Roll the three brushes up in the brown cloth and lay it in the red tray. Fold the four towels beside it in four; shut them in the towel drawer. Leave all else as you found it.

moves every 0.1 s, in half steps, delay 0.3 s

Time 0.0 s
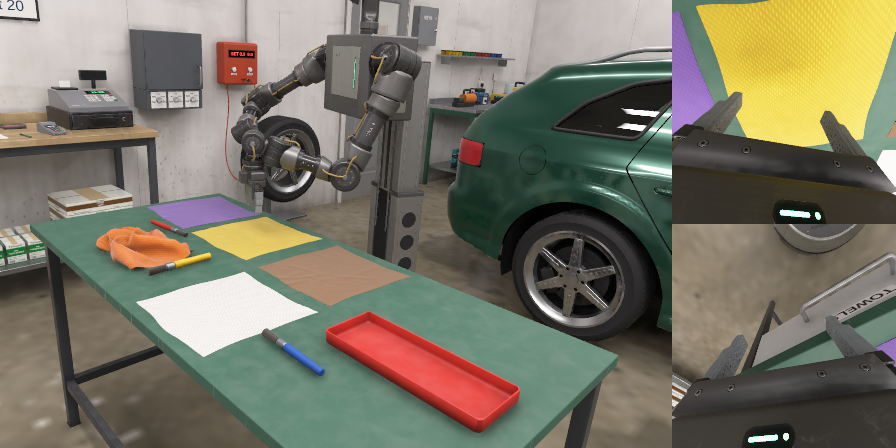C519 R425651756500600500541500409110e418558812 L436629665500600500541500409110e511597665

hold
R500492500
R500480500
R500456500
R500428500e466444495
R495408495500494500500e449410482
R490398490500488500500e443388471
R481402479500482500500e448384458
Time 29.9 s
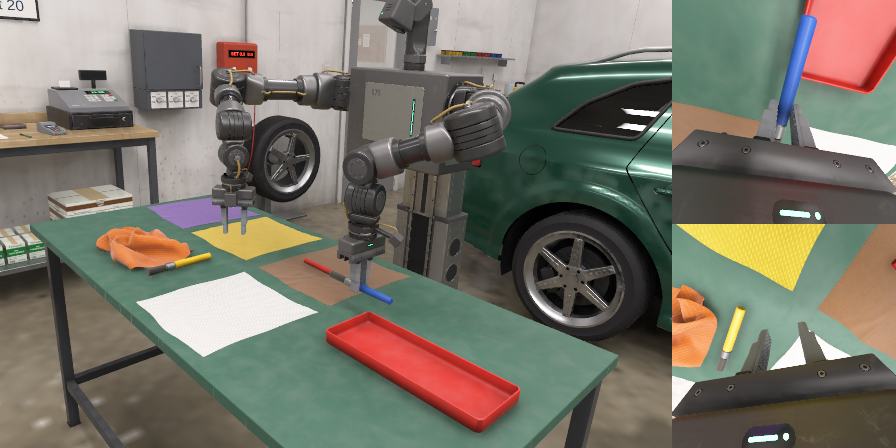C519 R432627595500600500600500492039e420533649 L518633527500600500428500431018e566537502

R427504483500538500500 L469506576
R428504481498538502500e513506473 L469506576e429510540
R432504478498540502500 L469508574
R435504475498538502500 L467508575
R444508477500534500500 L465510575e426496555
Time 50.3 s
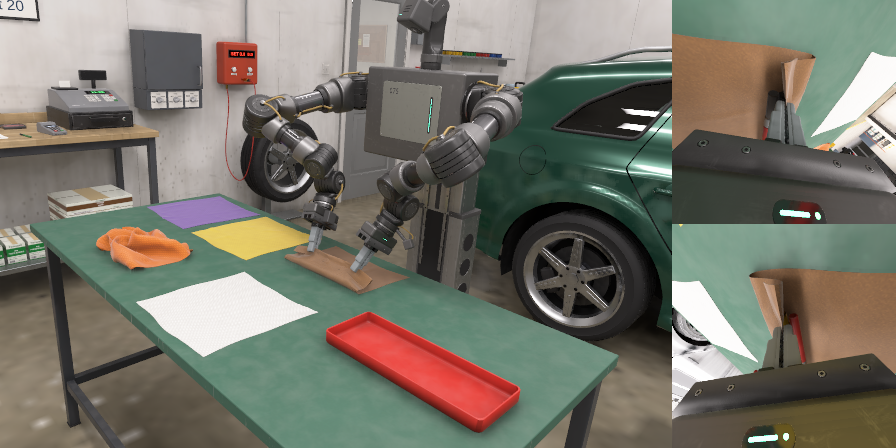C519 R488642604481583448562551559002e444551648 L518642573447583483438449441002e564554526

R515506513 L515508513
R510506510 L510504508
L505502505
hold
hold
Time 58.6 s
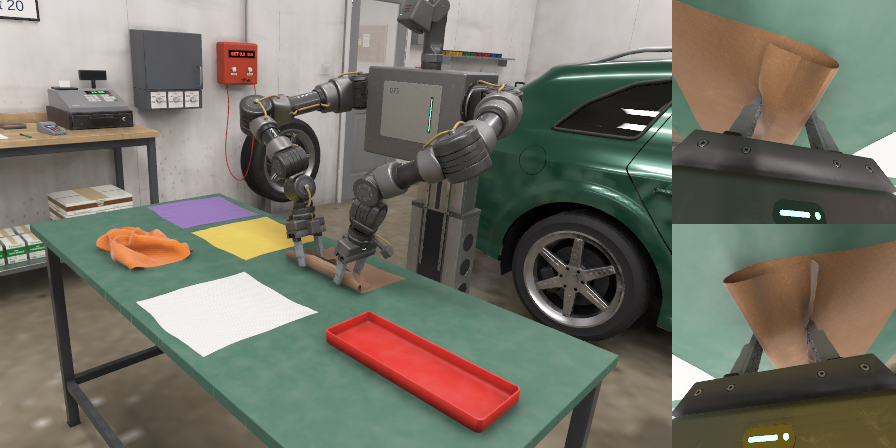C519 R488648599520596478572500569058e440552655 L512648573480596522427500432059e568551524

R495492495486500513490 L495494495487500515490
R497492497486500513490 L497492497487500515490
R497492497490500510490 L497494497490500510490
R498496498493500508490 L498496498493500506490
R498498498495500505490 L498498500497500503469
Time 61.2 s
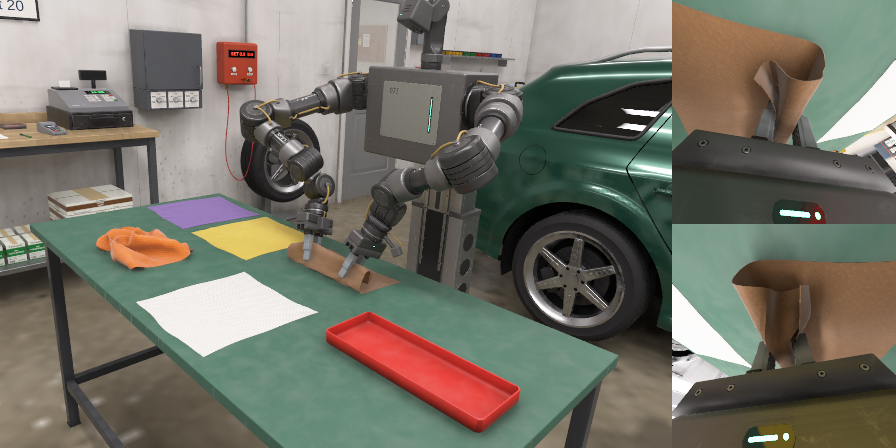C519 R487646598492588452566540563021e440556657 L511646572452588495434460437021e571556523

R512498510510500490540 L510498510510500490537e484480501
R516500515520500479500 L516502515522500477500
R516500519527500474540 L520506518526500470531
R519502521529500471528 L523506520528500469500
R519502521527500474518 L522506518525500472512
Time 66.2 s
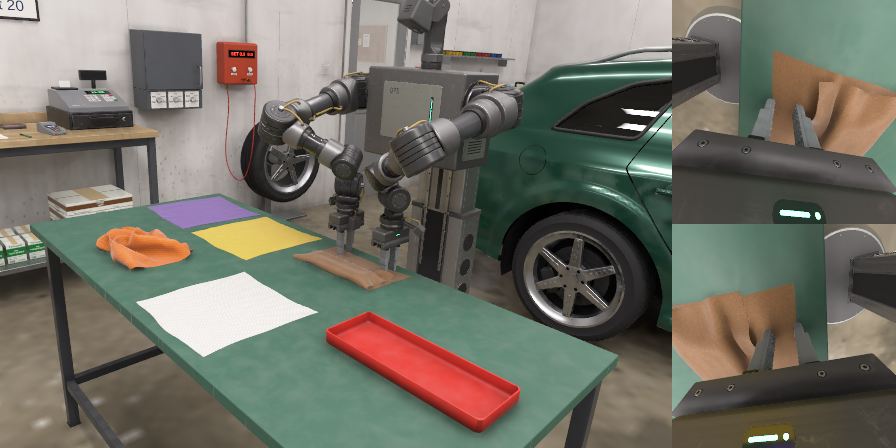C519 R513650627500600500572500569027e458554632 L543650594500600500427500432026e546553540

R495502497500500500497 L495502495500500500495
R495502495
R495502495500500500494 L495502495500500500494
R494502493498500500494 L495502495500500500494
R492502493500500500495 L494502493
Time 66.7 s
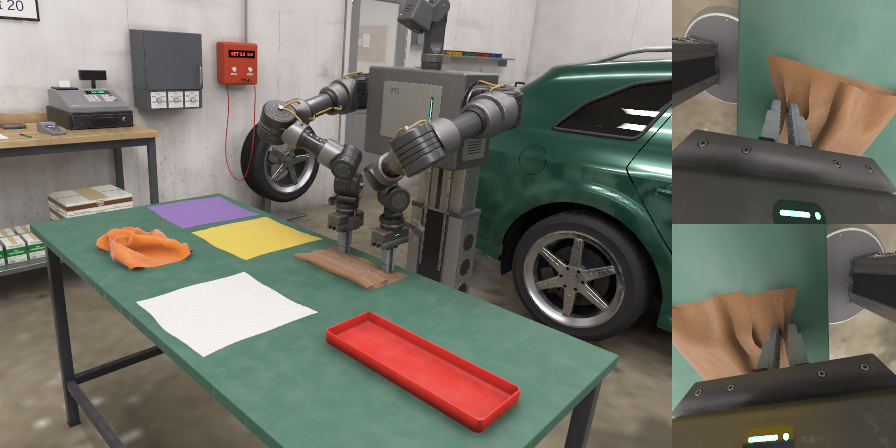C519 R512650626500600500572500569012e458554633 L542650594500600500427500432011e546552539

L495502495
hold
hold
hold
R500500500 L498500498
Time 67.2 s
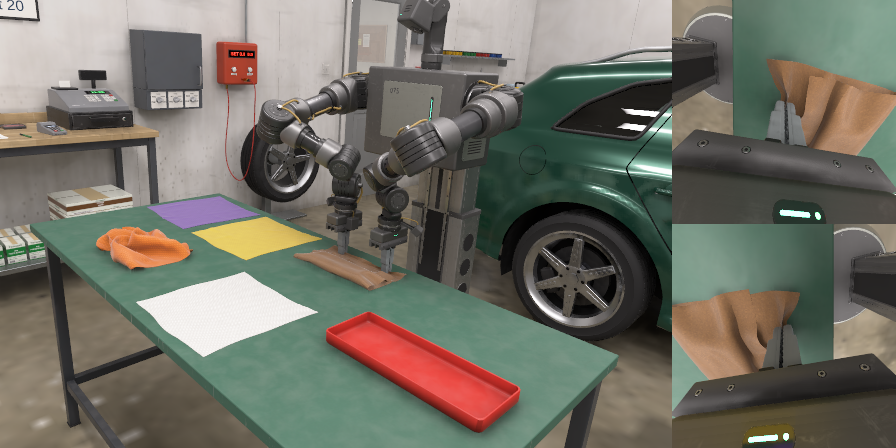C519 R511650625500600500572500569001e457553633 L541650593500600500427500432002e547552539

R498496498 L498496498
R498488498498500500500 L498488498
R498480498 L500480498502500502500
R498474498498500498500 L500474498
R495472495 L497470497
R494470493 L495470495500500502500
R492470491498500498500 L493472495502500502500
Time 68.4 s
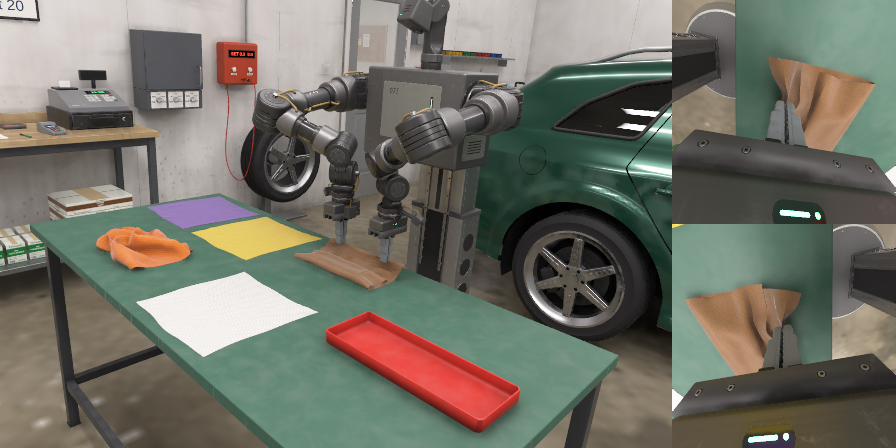C519 R509640623502600498572500569001e453545635 L539640591498600502427500432002e549543535

R487476486501500494500e481474518 L487476488506500499500
R487476486500500492500 L487476488508500498500
R487476486501500494500 L485476487508500498500
R487476488503500493500 L485476487508500498500
R487476486503500493500 L487478486507500496500
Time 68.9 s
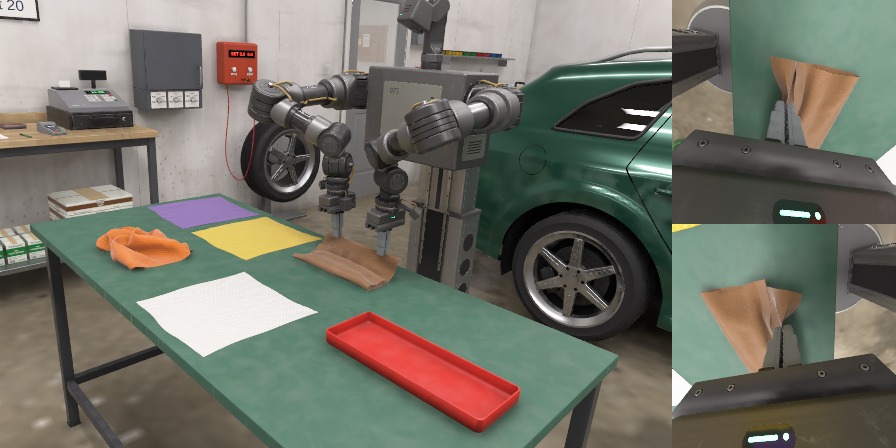C519 R505634620506600497572498569001e449538639 L536634588498600506427503432002e553538531

R487478486502500491500 L487478486507500496500
R487478488503502493500 L487478486505500497500
R485478487505502493500 L485476489505500497500
R485478487505500493500 L485478489507500496500e511474494
R487480488505500493500 L487480488507500496500e511476494
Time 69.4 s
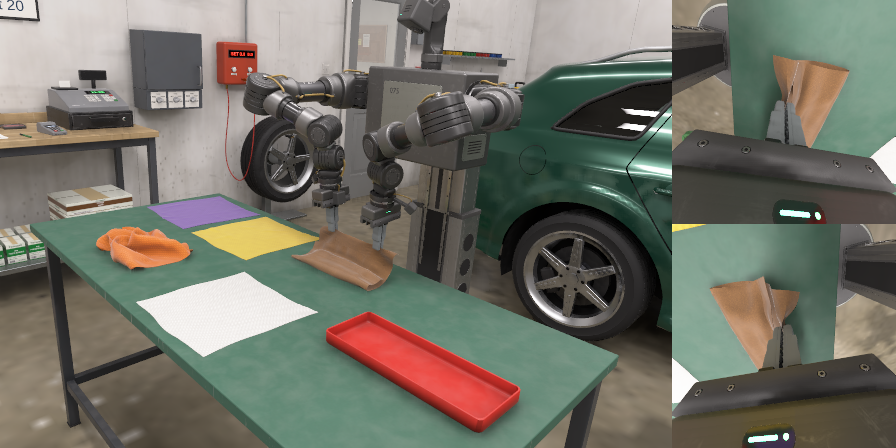C519 R502628617512599499572492569001e445534644 L533628584500599512427508432002e558533527

R490482490503500495500 L489484488505500497500e511486494
R492488491 L492488493
R494492493502500498500 L495492495502500498500
hold
hold
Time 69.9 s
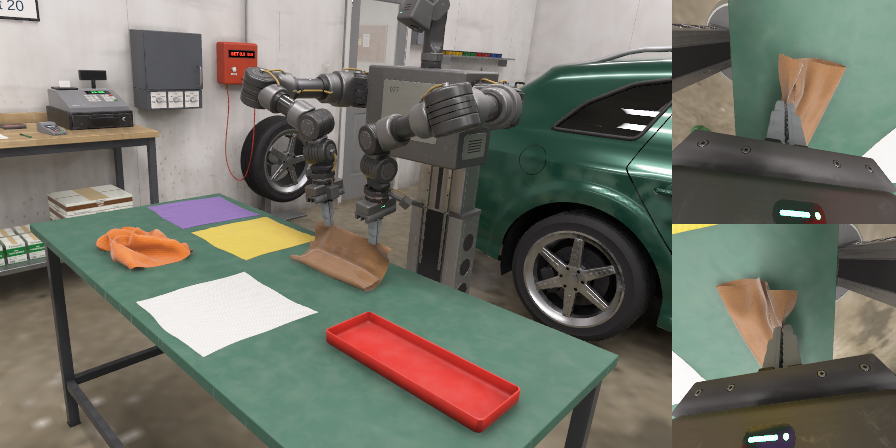C519 R499624614516599502572487569001e443531646 L530624582502599517427513432002e560529526

L500500500
hold
hold
hold
R498498500 L500498500
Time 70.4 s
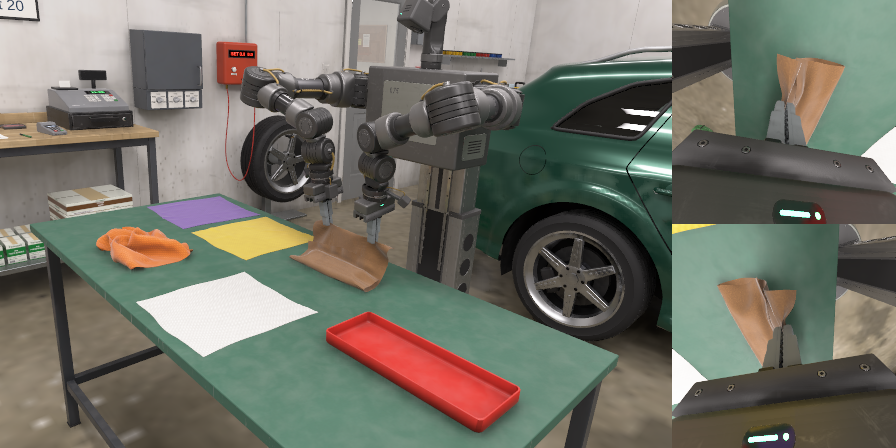C519 R499623614517599502572486568001e443530646 L529623581503598517428514433002e560528526

R498496498 L498496498
R495492495 L495490495
R492488493 L492488491
R490484490 L490484490
R489482488 L487482488
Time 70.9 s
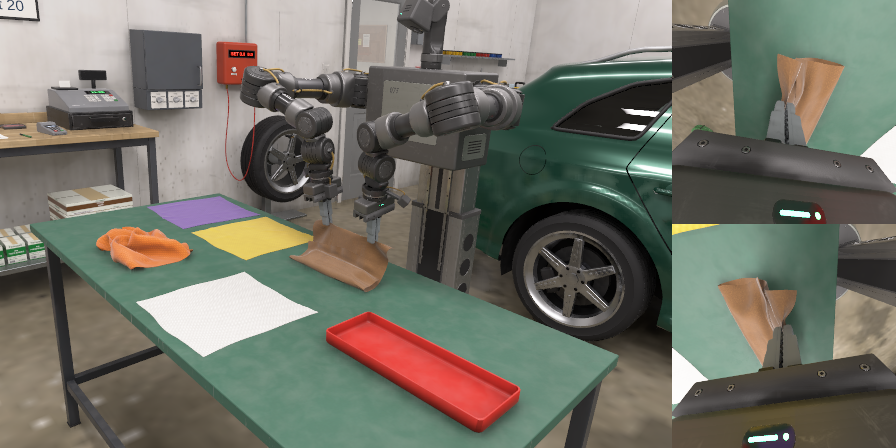C519 R498623613517599502572486568001e443530647 L529623581503598517428514433002e560528526

R487480488 L487480488
R487480488 L487482488
R490482490 L490482490
R492486490 L490486492
R494490493 L492490493
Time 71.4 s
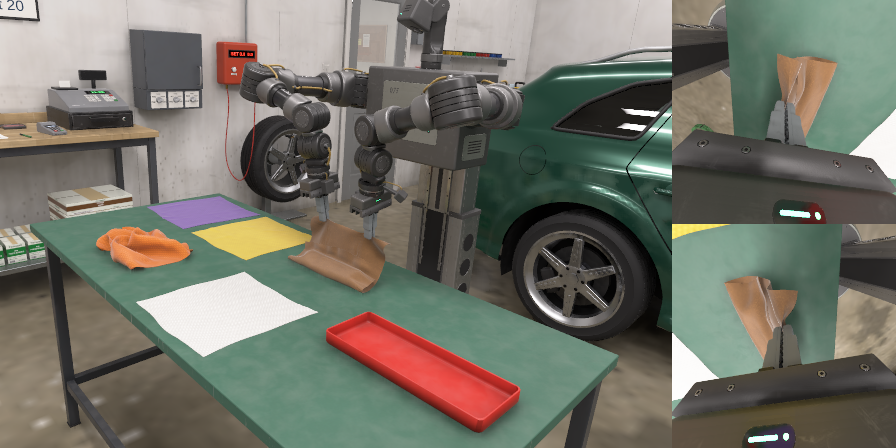C519 R496619611517599502572486568001e443527647 L526619578503598517428514433002e561525526

R495492495 L495494495
hold
hold
hold
hold
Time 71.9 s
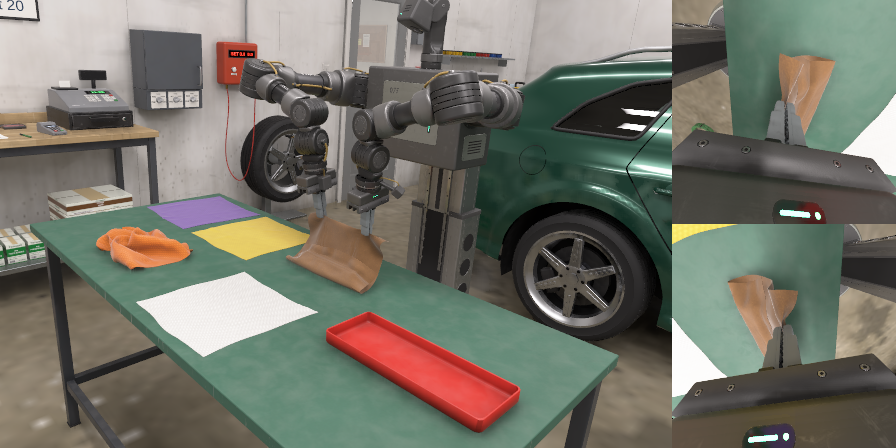C519 R494616609517599502572486568001e443525648 L524616577503598517428514433002e562523526

hold
R498502498 L497500497
R494504493 L492502493
R487506486502500498500 L487506486502498498500
R479510480 L480510482503500497500
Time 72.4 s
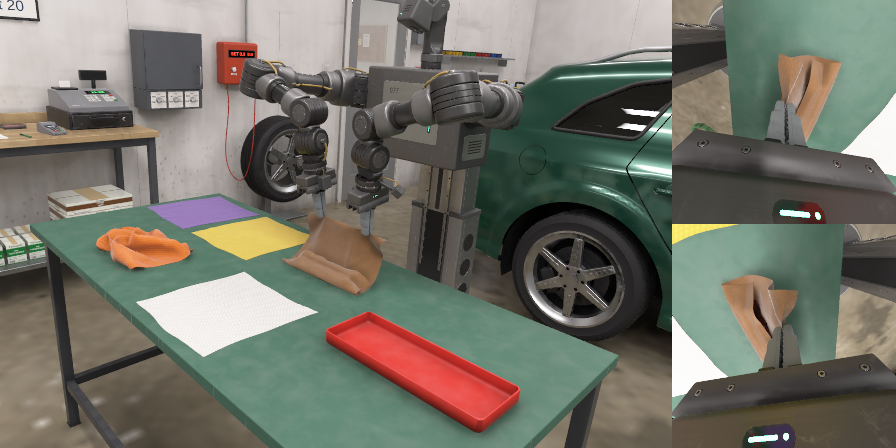C519 R494616609517599502572486568001e443524648 L524616577503598517428514433002e562523526

R472512475503500497500 L474512475503500497500
R471514471503500495500 L469514472503500497500
R469512470505500495500 L469514470505500495500
R469512470505500495500e508504488 L469512470505500495500
R469510472505500495500e511500483 L469510472505500495500e484502512
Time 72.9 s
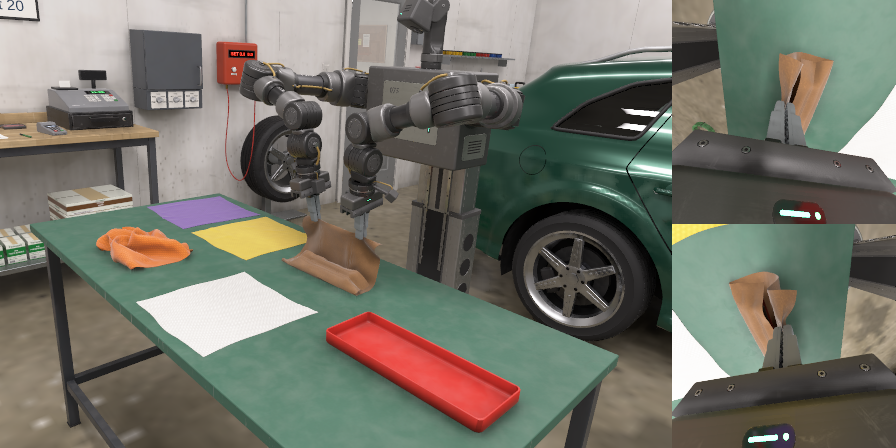C519 R489618605519598504571484568001e443526648 L520618573505598519428517433002e561524526

R471510471505500495500 L469510472505500495500e479502515
R471512471505500495500 L469512472505500495500e477502515
R471516471507500494500 L470516474507500494500e475512518
R472520473507500492500 L472520473507500492500
R474522475507500492500 L474524475507500492500
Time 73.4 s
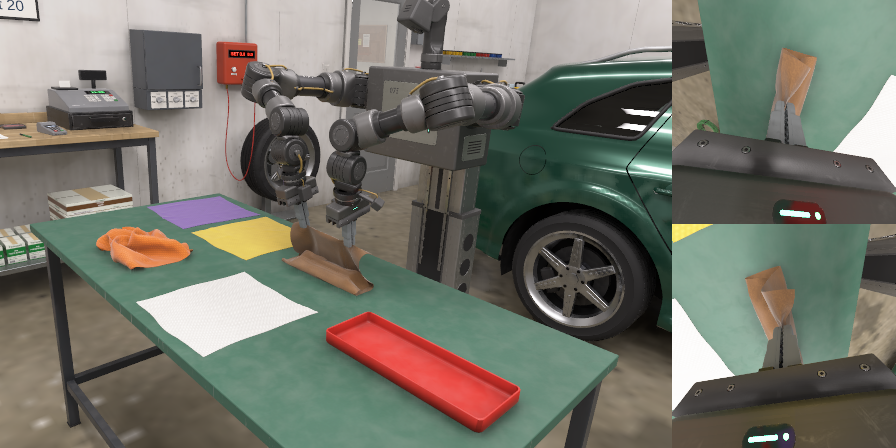C519 R482621597523597508570477568001e445527644 L512621565510597523429523434002e557526528

R474526475507500492500 L474526475505500493500
R476528476507500494500 L477528478505500495500
R477532478507500494500 L477530480507500494500
R479532480507500494500 L481532479507498492500
R482536481507500492500 L482536481507500492500
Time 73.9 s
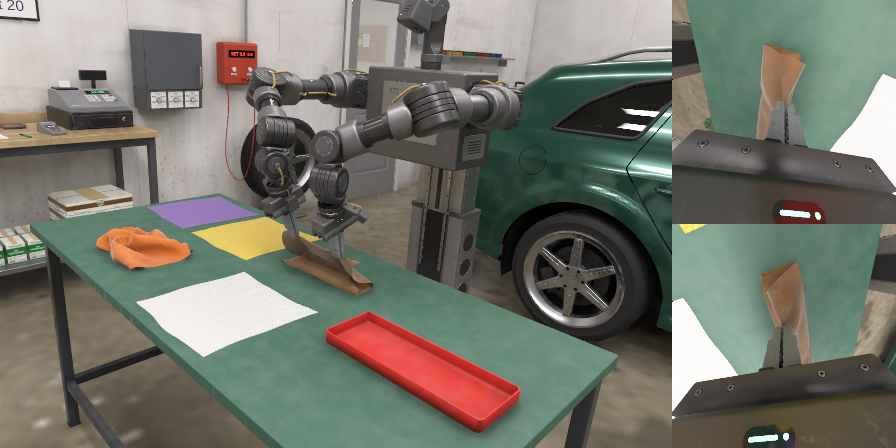C519 R475626591529595514568469566001e449531638 L505626559516595529431531435002e550529533

R483538485507500492500 L482538483505500493500
R485540489507502494500 L485540489507500492500
R490542490507500494500 L490542490507500492500
R494544493507500494500 L494544493507500492500
R497542497507500492500 L497544497505500495500
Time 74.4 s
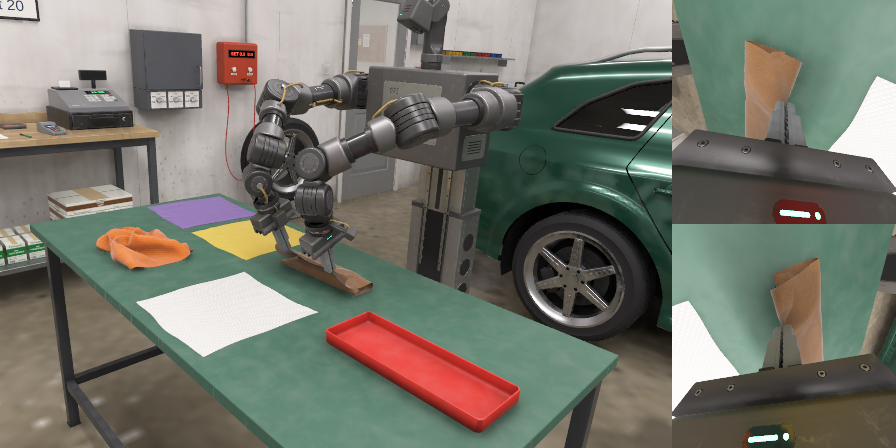C519 R471635587535592519566461564001e459539629 L501635555521592534433539437002e542537541

R502538502505500495500 L503538503505500495500
R508532507503500495500 L508532509
R510524510 L508522510502500498500
R508514509502500500500 L508514507
R505506505
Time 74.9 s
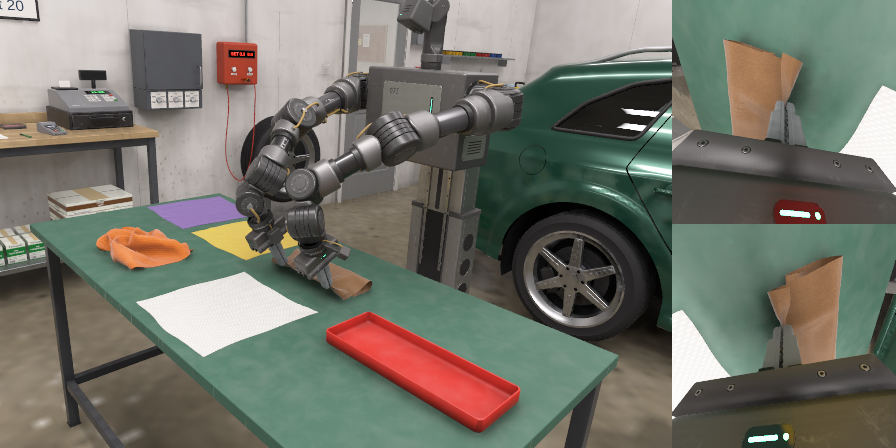C519 R470645586540588524564454562001e472552621 L500645554526588539435546440002e534550554

L502502502
hold
hold
hold
R500500500498500500510 L500500500500500500507
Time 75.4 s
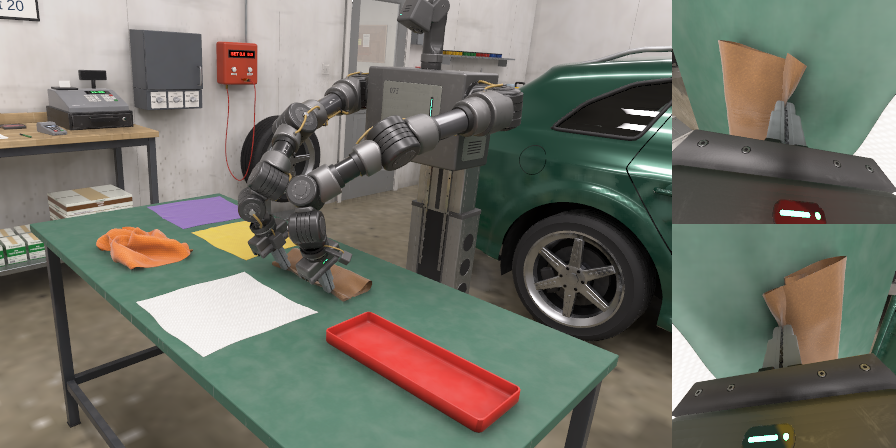C519 R471647587540588525564454561001e472554622 L501647555527588539435547439002e534552553

R500500498497500503516 L498500498498500502516
R498498498497500503500 L498500498497500503500
R498498498497500503500 L498498498497500505500
R498500498497500503500 L498498498497500505500
R495502497495500505500 L495500495495500505500
R492502491492500510500 L492502491490500508500
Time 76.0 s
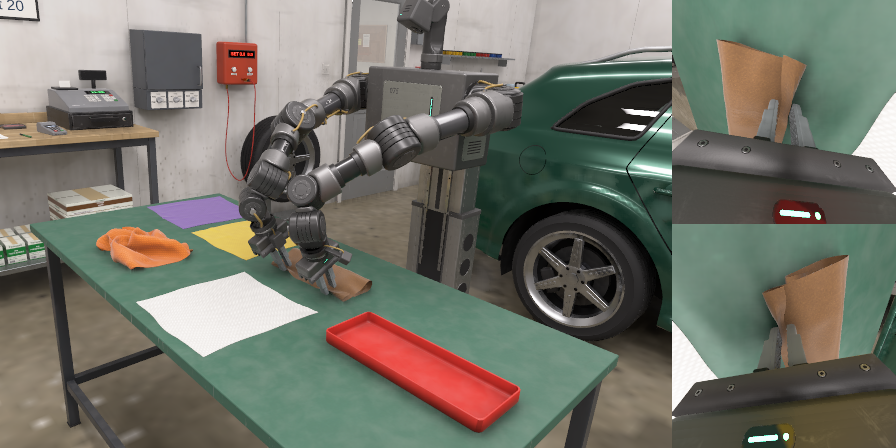C519 R471647587539589523565455562017e471553622 L501647555526589538435545439018e535551553

R487500488486500513500 L487502488486500513500
R484500485483500516503 L487500486485500517500
R484498485483500518504 L484500485483500518504
R484494485483500518500 L484494485483500518500
R484488485483500516500 L484488485483500518506
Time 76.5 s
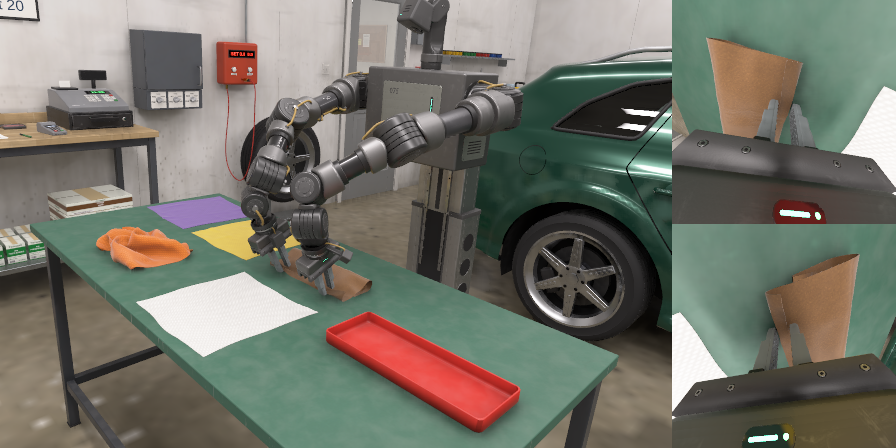C519 R469648585533592518567463564017e466551625 L499648553520592532432537436018e538549548

R485482487485500514500 L485482487487500515500
R490474490488500513503 L488476490488500513511
R489462498490500512500 L496462499490500508500
R491450506492500510500 L502450510489500506513
R487444515492500510500 L507446521489500506500e512450481
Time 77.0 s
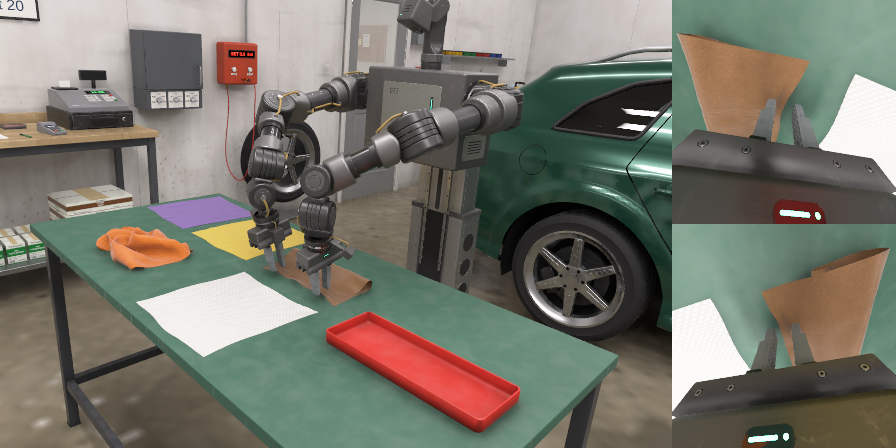C519 R465645582519598504571483568024e455545633 L495645550505598519428517433031e545543538

R485448524494500510500 L511450530487500505517
R477462536496500509500e467456536 L515464542488500503500
R470474543498500509503e468466540 L517478552490502500515
R465484548499500506500 L518490555492502500500
R466490550499500506500 L518494555492500500511
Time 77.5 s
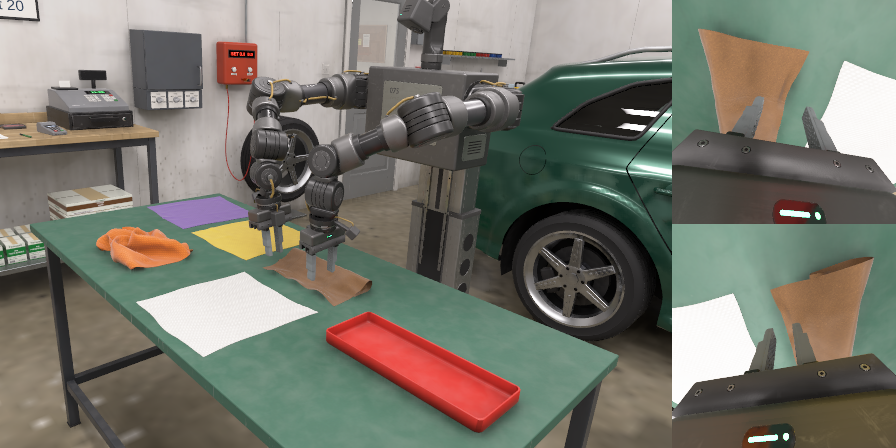C519 R463635584511599498572494569024e449537639 L496635553500599510428507431062e548534535

R465492548 L519494557492500500500
R467496548499500504500 L520496555493500497504
R475498536 L516498544
R483500524500500502500 L510500528498500498500
L505500513
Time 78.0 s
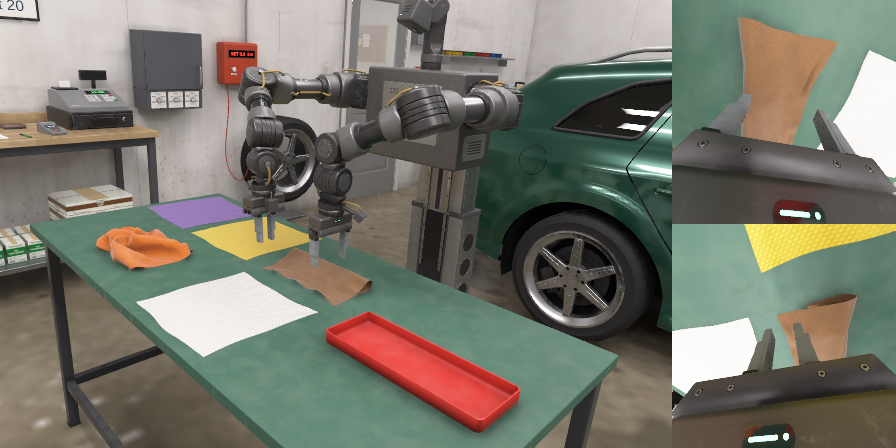C519 R454630596505600496572499569027e440531652 L501632567499600502427501432092e545532538

hold
hold
hold
R500500502
L498502502
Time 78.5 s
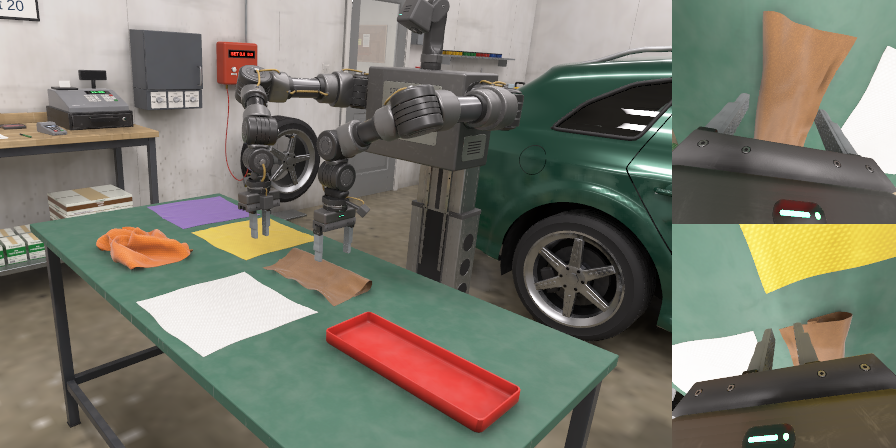C519 R451630600504600496572500569027e438530655 L503631572500600500427500431092e544532539

L497502505
L494506511
L492510518
L487516525500500500503
L484522532
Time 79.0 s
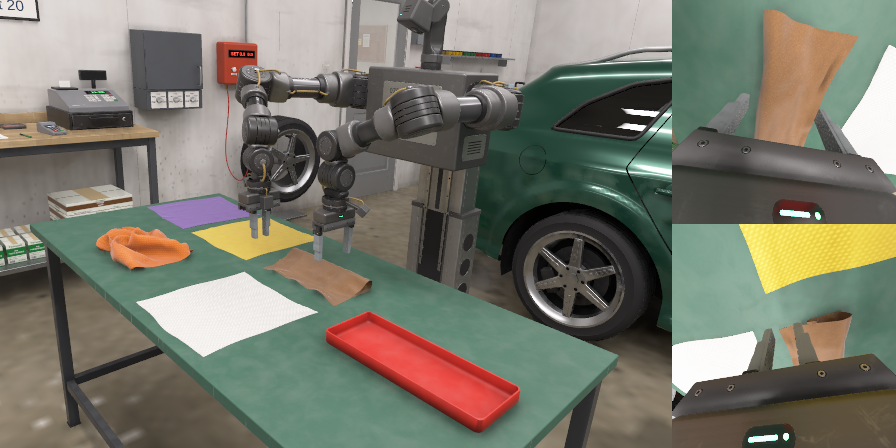C519 R451630600504600496572500569027e438530655 L502632573500600500427500432092e543532540

L482530532500500500506
L484536530
L487542523
L492544518e486528521
L494544511
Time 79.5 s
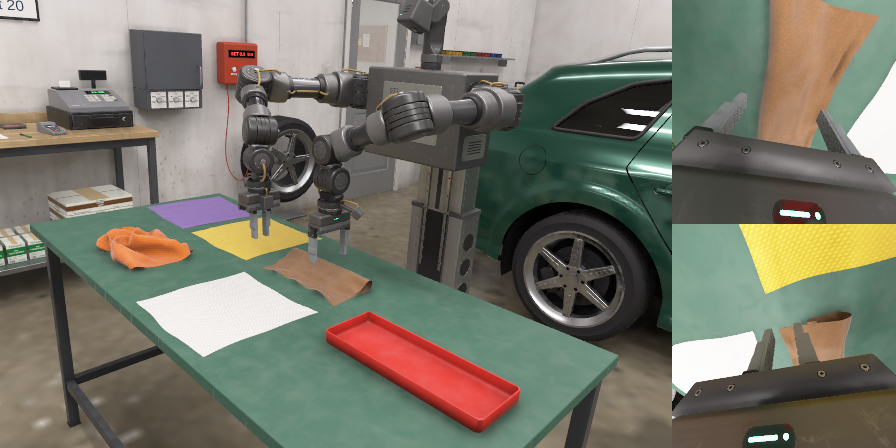C519 R451630600504600496572500569027e438530655 L499636578501600500427500432098e539536544

L495538507
L498530502
L500520500
L500510500
R500498500
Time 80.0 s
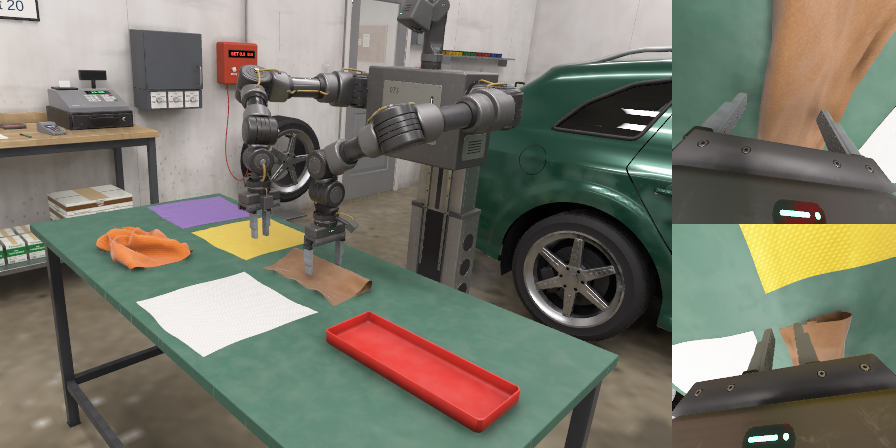C519 R451630600504600496572500569027e438530655 L497646583501600500427501432098e536544549

L500500500
L500500500500500500497
hold
hold
L500500500500500500496
hold
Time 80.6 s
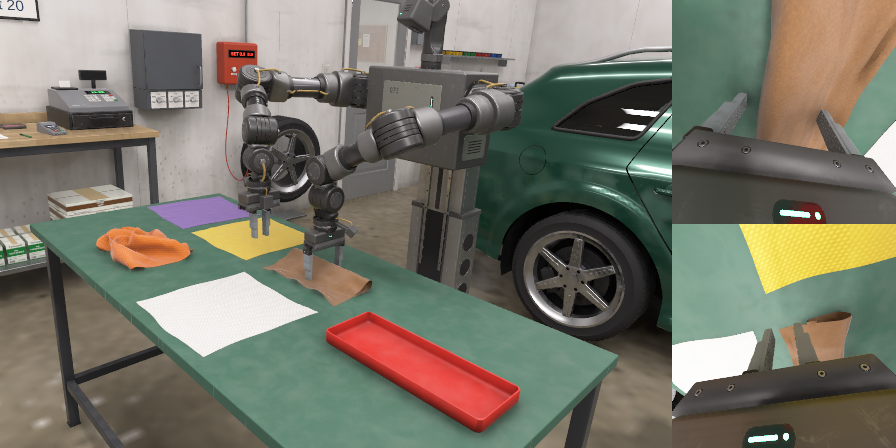C519 R451630600504600496572500569027e438530655 L497649583500600500427500431098e536546550

hold
L500498500500500500497
hold
L500498500500500500497
hold
L502500500500500500497
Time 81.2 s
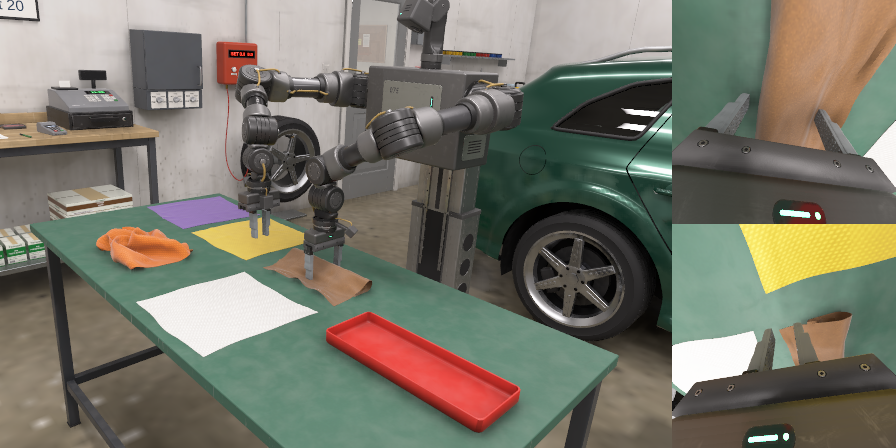C519 R451630600504600496572500569027e438530655 L497649583501600500427500431092e535546550

hold
L500500500500500500497
hold
L500500502500500500497
hold
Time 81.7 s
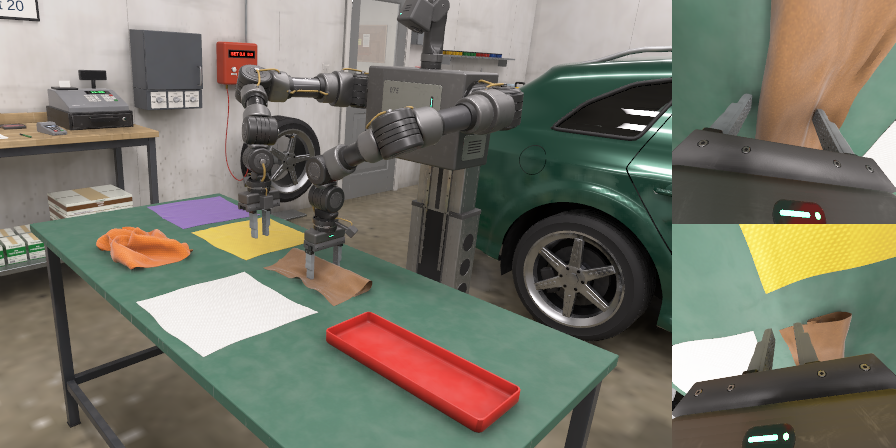C519 R451630600504600496572500569027e438530655 L497649583501600500427500431083e536546550

L500500500500500500497
L500500500
L500500500500500500497
hold
L500500500500500500497
